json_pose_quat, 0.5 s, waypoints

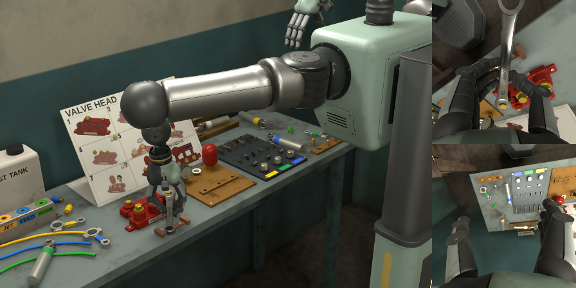R 476 -240 396, 0 0 -100, 0 100 0, 126, tips 0 -75 145, 23 74 147, 0 74 147, -23 74 147. L 395 393 60, -5 -7 -100, 59 81 -8, 13, tips 0 17 144, 23 -14 146, 0 -14 146, -23 -14 146. Base. Camera -693 1105 873, 70 -57 -43, -64 -77 -3
{"right": {"position": [0.476, -0.240, 0.396], "rotation": [0.001, 0.000, -1.000, 0.001], "gripper": 0.126, "thumb": [0.000, -0.075, 0.145], "index": [0.023, 0.074, 0.147], "middle": [0.000, 0.074, 0.147], "ring": [-0.023, 0.074, 0.147]}, "left": {"position": [0.395, 0.393, 0.060], "rotation": [0.015, -0.309, -0.950, 0.039], "gripper": 0.013, "thumb": [0.000, 0.017, 0.144], "index": [0.023, -0.014, 0.146], "middle": [0.000, -0.014, 0.146], "ring": [-0.023, -0.014, 0.146]}, "base": [0.000, 0.000, 0.000]}

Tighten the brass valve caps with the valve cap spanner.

{"right": {"position": [0.475, -0.240, 0.396], "rotation": [0.001, 0.000, -1.000, 0.000]}, "left": {"position": [0.401, 0.401, 0.061], "rotation": [0.017, -0.355, -0.934, 0.039], "gripper": 0.000, "thumb": [0.000, -0.002, 0.135], "index": [0.023, -0.005, 0.143], "middle": [0.000, -0.003, 0.142], "ring": [-0.023, -0.004, 0.143]}}
